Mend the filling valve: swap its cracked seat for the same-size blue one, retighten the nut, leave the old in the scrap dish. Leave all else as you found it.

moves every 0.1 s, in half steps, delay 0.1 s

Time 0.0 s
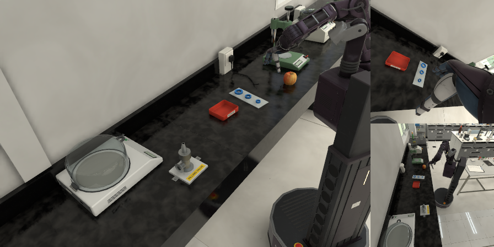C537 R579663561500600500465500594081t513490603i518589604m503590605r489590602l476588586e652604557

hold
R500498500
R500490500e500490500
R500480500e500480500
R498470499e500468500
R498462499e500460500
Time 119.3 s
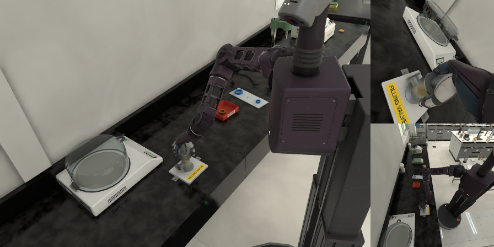C537 R473719489500600500400500502061t513502605i517576606m503576605r489576603l477576591e529628525

R501496498499374502500
R499496497499376502500
R501498498499376502500e450478475
R501498498500376500500e454504471
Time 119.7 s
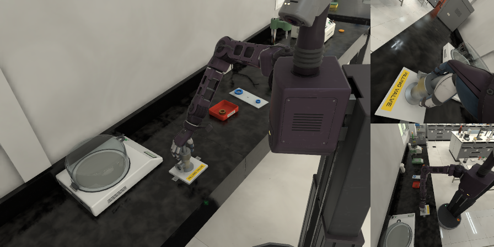C537 R473718488499600499431499427060t513503605i517576606m503576605r489576603l477576591e523621523

R503498499501374498500e461532468
R503500502501376498500e463550462
R504500505503376499500t500509500i500491500m500495500r500496500l500495500
R503500502503378499500l500495500
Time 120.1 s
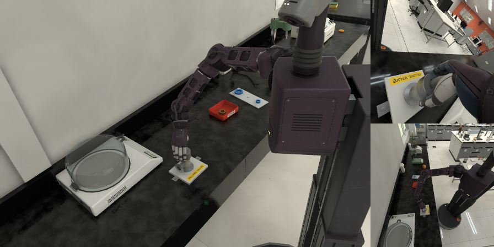C537 R474719489499600499508499400057t513504605i517574606m503575605r489575603l477575592e515628516

R501498498503382499500t500503500i500497500m500495500r500496500l500496500
R499498497501394498500t500497500i500501500m500495500r500495500l499500499
R501498498501420498500t499506500i500497500m500499500r500493500l499498498
R501498498501456498500t501522497i500489499m500496499
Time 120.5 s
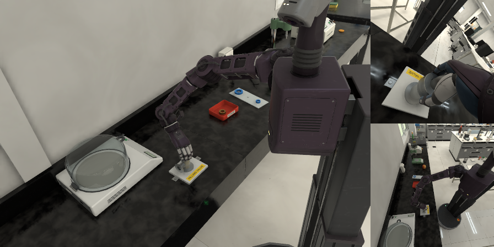C537 R473719489500600499570499429051t513506605i517570606m503569606r489569603l477568593e505632504

R503498499501500498500t502536491i500481497m500492498
R502498497500540500500t502537490i500481497m500490498
R502498497500576500500i499479496m500487497r500497500l500498500
R503498495500602500500t502530493i499481497m500488498
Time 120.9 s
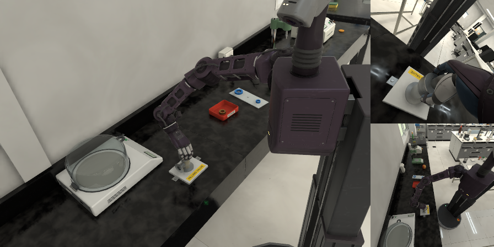C537 R473719489500600500555500417046t513510605i518569606m503570605r489565603l477566591e507632507

R502498494500616500500t502524495i499485498m500492499
R500498496500622500500t501518497i499489498m501494499
R500498496500624500500t501514498i499491499m501495499
R500498496500624500500t501510499i500493499m500496499
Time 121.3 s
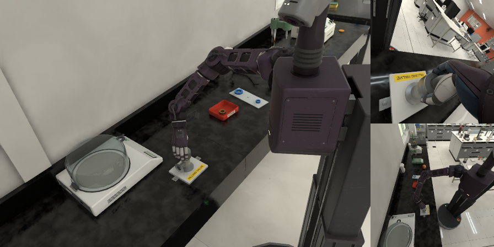C537 R474719489500600500479500402047t513509605i518569605m504570605r489563603l477565592e521628520

R499498497499622502500t501509499i500494499m500495499
R498498496499624502500t501512499i500493500
R498496496499626502500t502518498i499490499m500493499e500474504
R498496496499622502500t502521497i499489499e503500502
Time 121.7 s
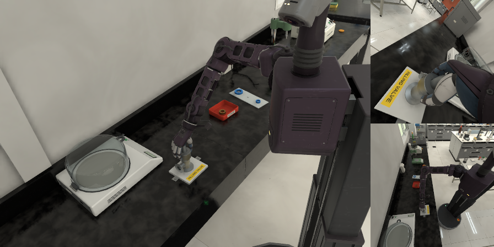C537 R473719488499600499413499450048t512508605i518568605m503568605r489563603l477565592e524621524

R500498500501622498500t503523496e516538501
R500498500501622498500t503522497
R502498501501622498500t503521497e485548479
R500498500503622499500t501518498i499490499
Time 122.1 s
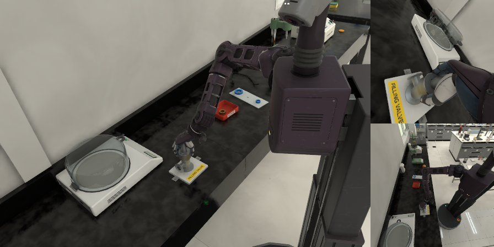C537 R473719489500600499405500530047t514509605i518569605m503569605r489563603l477565592e525629522

R501498498503614499500t500517498
R501498498501596498500t500516498i499490499e460534458
R501498498500568500500e464512467
R502498497502534501500t500517498
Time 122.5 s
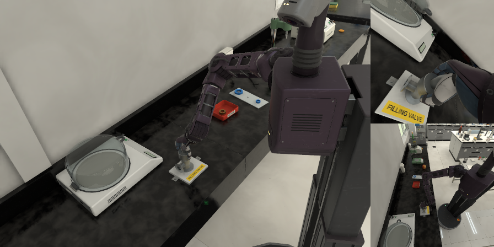C537 R473719489500600500443500582047t514509605i518569605m503569605r489563603l477565592e517635515

hold
hold
hold
Rt500508500i500495500m500497500
R503498499500498500500t499500500i500499500m500499500
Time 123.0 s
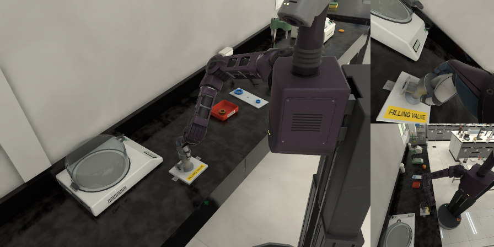C537 R473719489500600500447499585048t514509605i518569605m503569605r489563603l477565592e516635514

R504498498500478500500t500498500i500502500m500502500r500502500l500502500
R502498497500452500500t500496500i500504500m500504500r500505500l500505500
R502498497498418499500t500494500i500507500m500507500r500513500l500511500
R501498498500394500500t499495500m500505500l500511499
